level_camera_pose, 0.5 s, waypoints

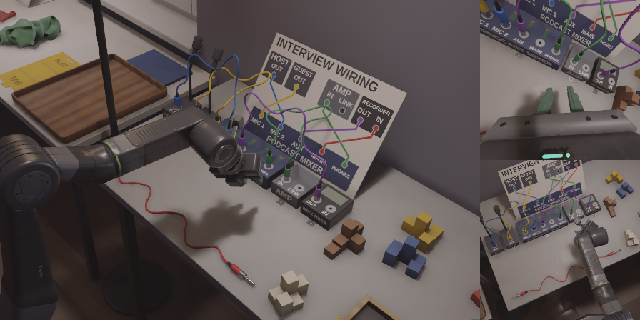R 58 870 957, 39 81 43, 91 -28 -29, 28. Base. Camera 974, 2 65 76, 100 -4 0
R515718489539581543591472471028 B500500500

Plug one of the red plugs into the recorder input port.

R511718467530595511593469518028
